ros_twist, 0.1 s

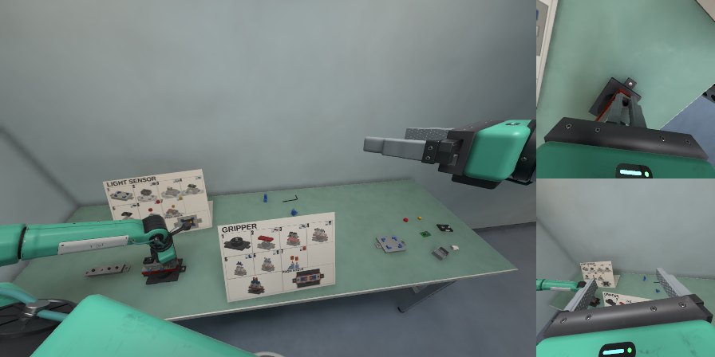R 436 -102 1507, 64 70 -32, 71 -69 -11, 110. L 364 471 935, -1 1 -100, -67 -74 -1, 13. Base. Head 15 40. Camera 137 24 1638, 74 20 -64, 26 -96 0

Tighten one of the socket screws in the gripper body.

right_twist: {linear: {x: 0.000, y: 0.000, z: 0.000}, angular: {x: 0.00, y: 0.00, z: 0.00}}
right_gripper: {position: 0.110}
left_twist: {linear: {x: -0.007, y: -0.002, z: 0.001}, angular: {x: 0.00, y: 0.00, z: -1.08}}
left_gripper: {position: 0.000}
cmd_vel: {linear: {x: 0.000, y: 0.000}, angular: {z: 0.00}}
head: {pan: 0.00, tilt: 0.00}
